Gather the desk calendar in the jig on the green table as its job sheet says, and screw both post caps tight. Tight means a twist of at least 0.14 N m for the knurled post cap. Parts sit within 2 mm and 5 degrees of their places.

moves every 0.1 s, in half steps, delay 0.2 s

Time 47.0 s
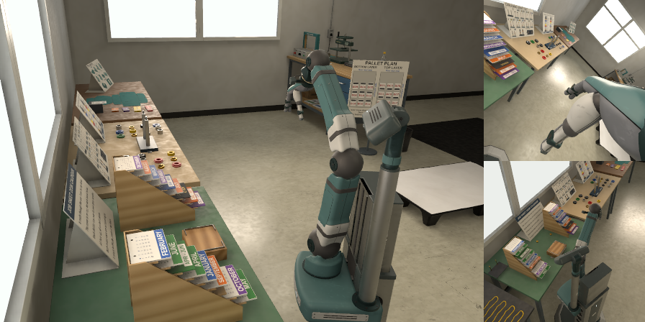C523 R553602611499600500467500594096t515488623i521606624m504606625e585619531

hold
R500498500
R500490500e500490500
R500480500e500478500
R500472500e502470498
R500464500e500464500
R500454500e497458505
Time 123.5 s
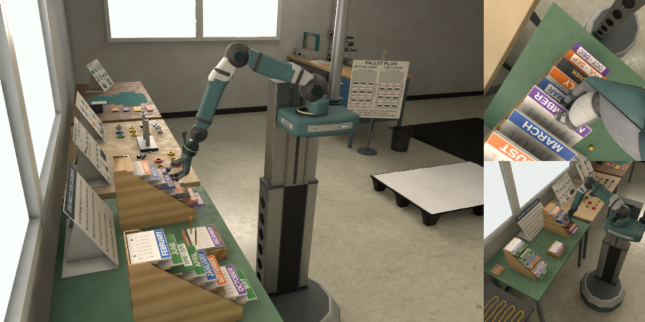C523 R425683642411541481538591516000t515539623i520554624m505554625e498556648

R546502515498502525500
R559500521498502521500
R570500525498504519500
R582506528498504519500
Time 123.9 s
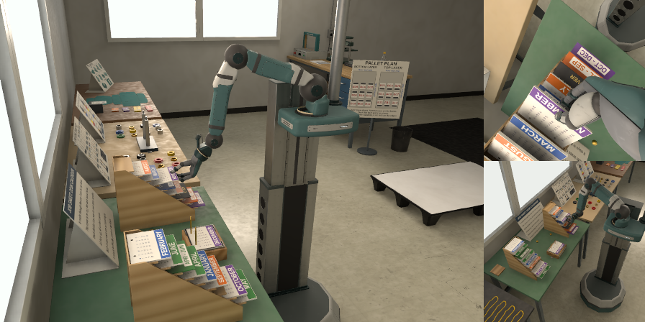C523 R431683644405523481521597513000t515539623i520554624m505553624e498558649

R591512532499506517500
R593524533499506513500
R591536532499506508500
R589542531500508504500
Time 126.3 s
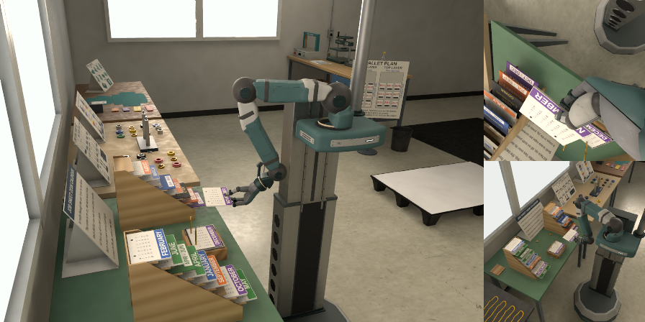C523 R492695614400505492504599511000t515539623i520553624m505553624e507583611

B537500501
B526500500
B514500500
hold
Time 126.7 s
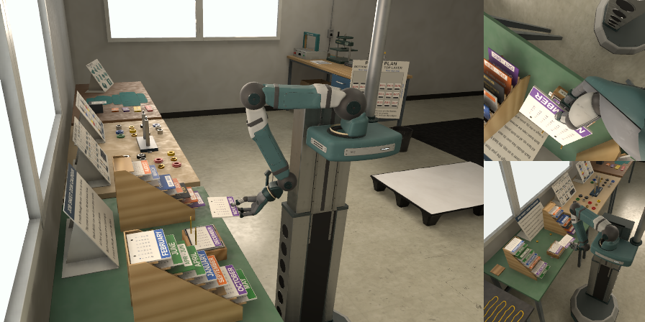C523 R499695594400505492504599511000t515539623i520553624m505553624e514583592

hold
hold
hold
hold
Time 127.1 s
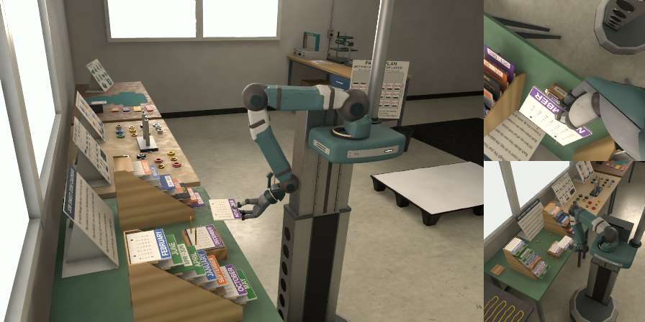C523 R500695591400505492504599511000t515539623i520553624m505553624e515583588

hold
hold
R483494488501496494500
R463488473502492486500
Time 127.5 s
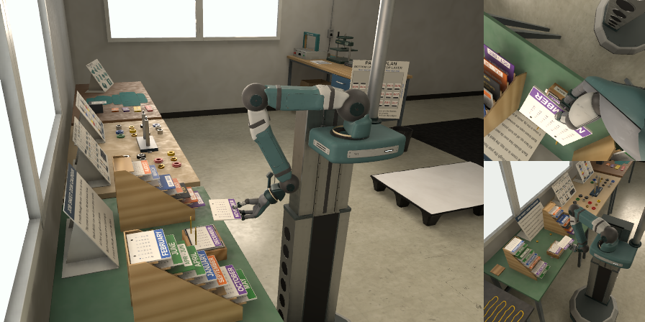C523 R500695591400505492504599511000t515539623i520553624m505553624e515583588

R449482463503488482500
R441482460504486480500
R443490465503488482500
R449496472503492484500
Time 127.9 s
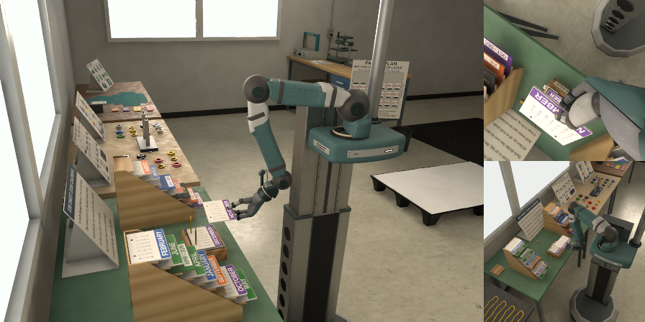C523 R493694586402513486512598513000t515539623i520553624m505553624e517573585

R459502480501496487500
R468504488501498494500
R483504495
hold
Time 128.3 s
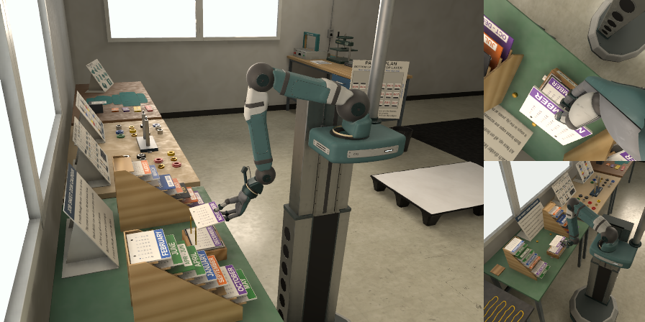C523 R482693580405525481522596516000t515539623i520553624m505553624e519564581

R501500498
hold
Rt501518493i500491497m500496499
hold
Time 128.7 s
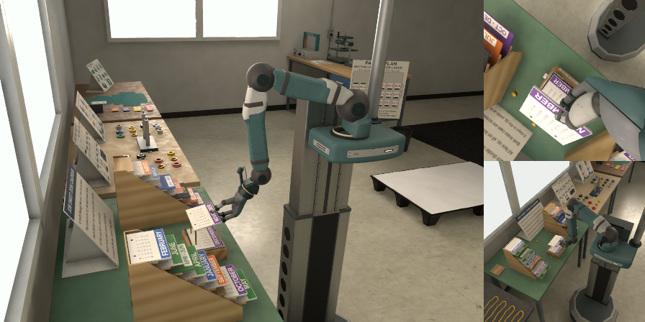C523 R480694579405526480523596516000t515539623i520553624m505553624e519564581

R500500500501500498500
R502504501
R503510499
R501514498
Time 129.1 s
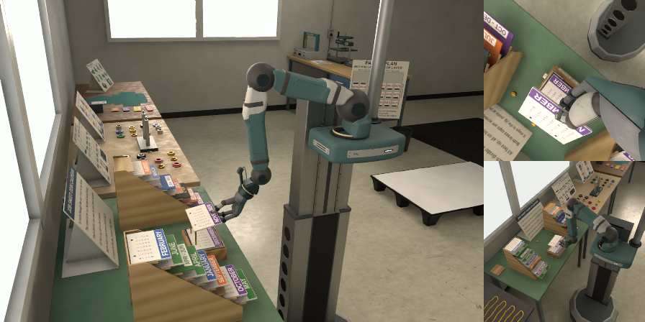C523 R480694579406527480524596516000t515539623i521554624m504554625e519564581

R498514499t501517493m500494497
R500514500
R502514501
hold
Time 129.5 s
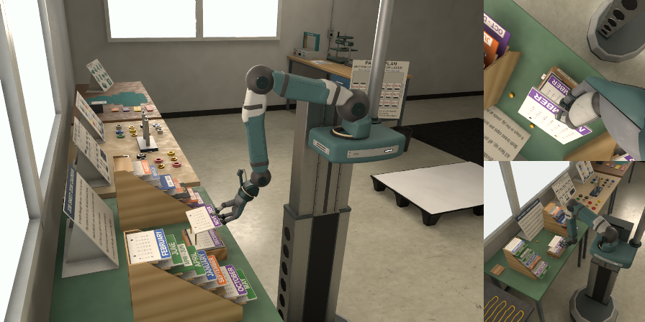C523 R480696579406527480524596516000t515539623i521554625m504554625e518567580

hold
hold
R500504500501500498500t500509497i500495498m500497499
R500508500502500496500t501500500i500499500m500499500
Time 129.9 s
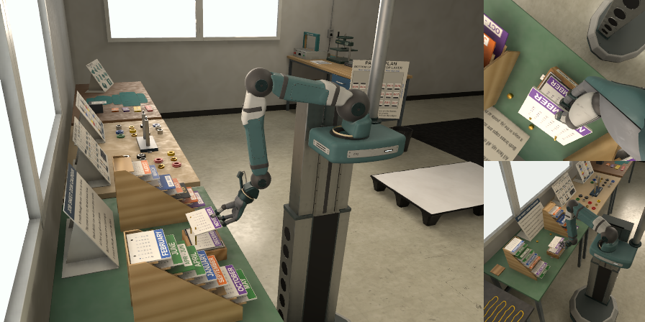C523 R480698579406527480524596516000t515539623i521554625m504553625e518569580

R498510499500500496500t500498500i500502500m500502500
R498512499501500494500t500496500i500504500m500504500
R500516500501500487500i500504500m500505500
R500522500501500483500i500503500
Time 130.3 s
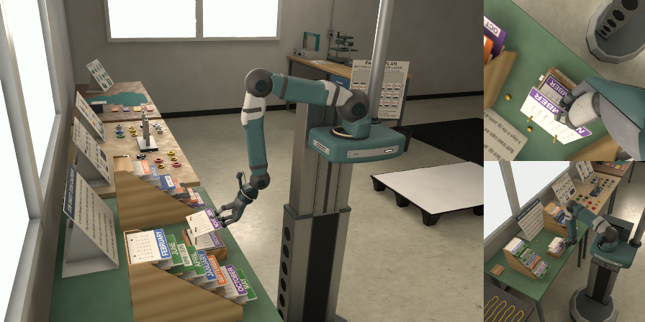C523 R480700579406529480526595516002t515537624i521555625m504554625e518569580

R497524501502500481500t500500499
R497524501502500481500
R496524500502500481500
R498524499502500481500
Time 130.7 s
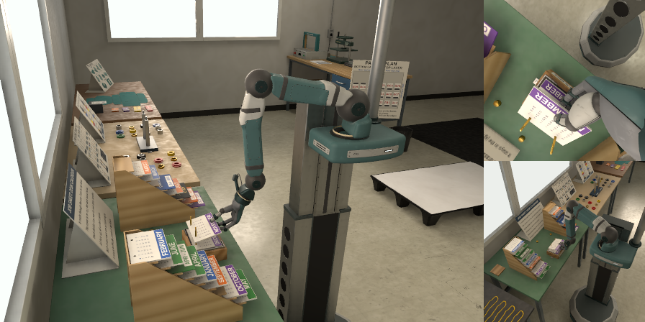C523 R480705579410539481536591517009t515535623i521559625m504559625e518570580

R507518503503500484500t500500501
R517514507501500487500
R527508509501502492500
R536500513500504496500
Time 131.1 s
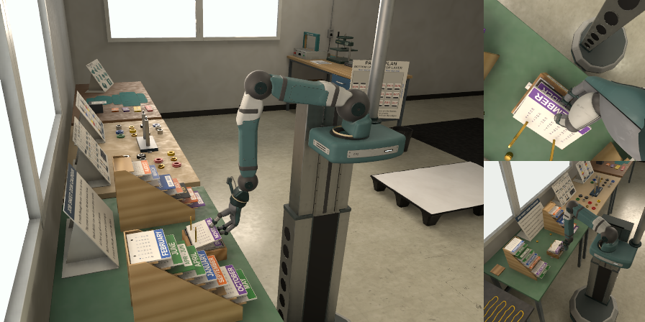C523 R479710579415550481547586518009t515535623i521559625m504559625e517571580

R551476518498508499500
R562454522497510501500t500499500i500501500m500502500
R557440520499508502500t500498500i500502500
R546438515499504502500
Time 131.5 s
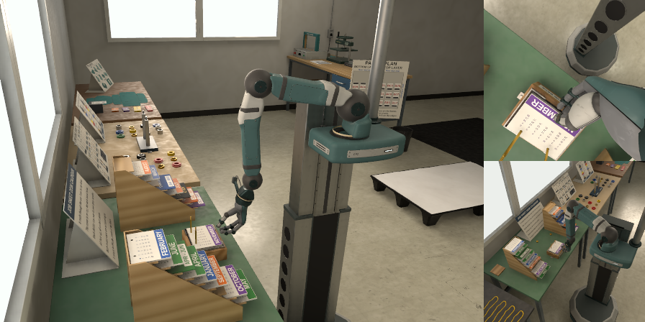C523 R488709582418554484552584517009t515535624i521559625m504559625e518568582

R530452511t500498501m500501500
R515472506499502502500i500501501
R506488502
R502496501
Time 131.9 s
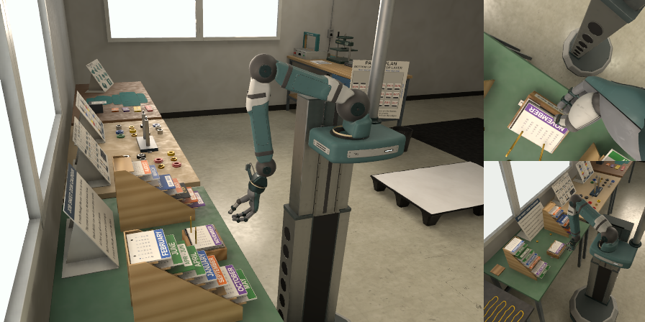C523 R498698585417553487552584514012t515533624i521561625m504561625e521557584

hold
hold
hold
B503500500
B511500500
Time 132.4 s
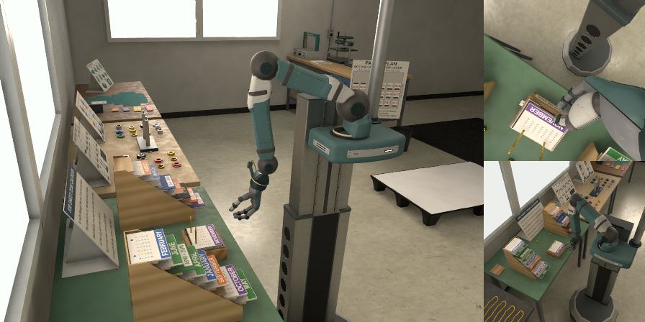C523 R499695586416553487551585514014t515532625i521562626m504561625e522555585

B523500500
B534500500
B544500500
B552500500
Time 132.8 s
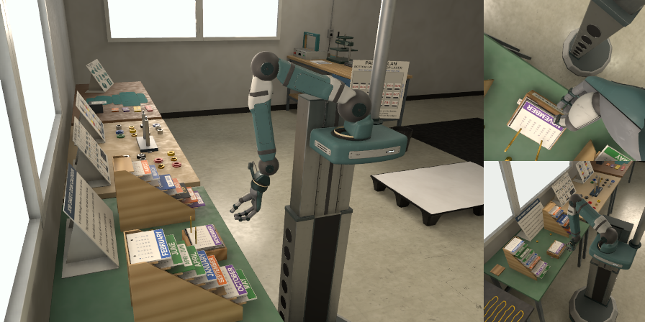C523 R500695582416553487551585513014t515532625i521562626m504561625e523555580

B559500500
B563500500
B564500500
B564500500
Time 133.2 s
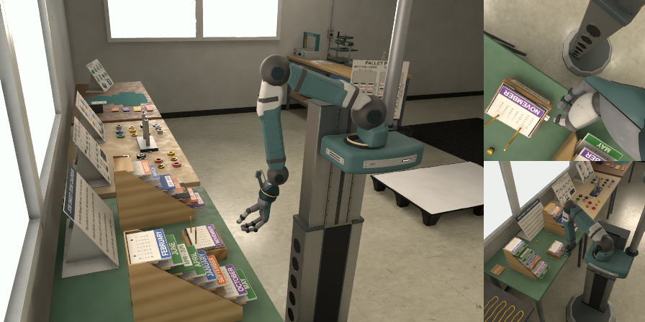C523 R508695561416553487551585513014t515532625i521562626m504561625e531555559

B561500500
B555500500
B548500500
B539500500
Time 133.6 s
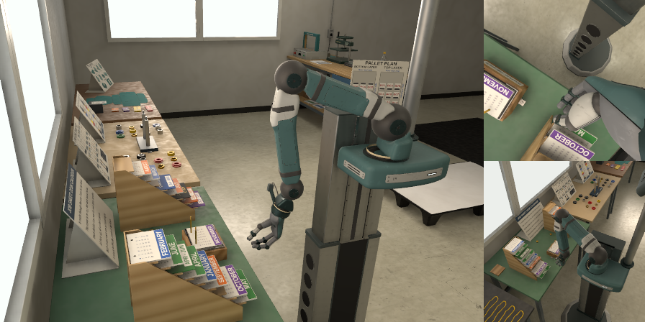C523 R517695534416553487551585514014t515532625i521562626m504561625e540555533

B528500500
B516500500
hold
hold
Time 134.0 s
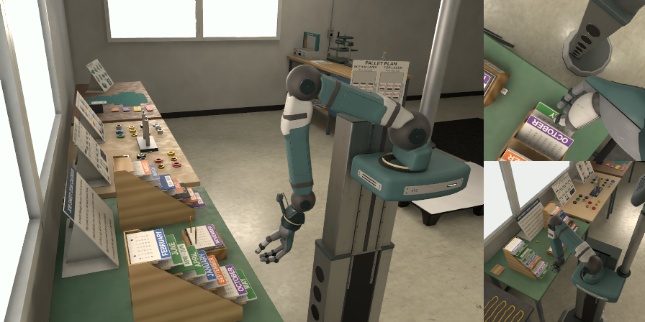C523 R523695518416553488551585514014t515532625i521562626m504561625e545555517

hold
hold
hold
hold
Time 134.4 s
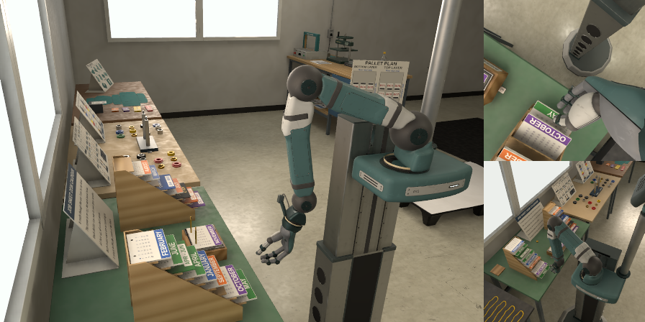C523 R523695517416553487551585514014t515532625i521562626m504561625e546555515

hold
R493520491500498496500
R485542478501494492500
R473550471500492489500
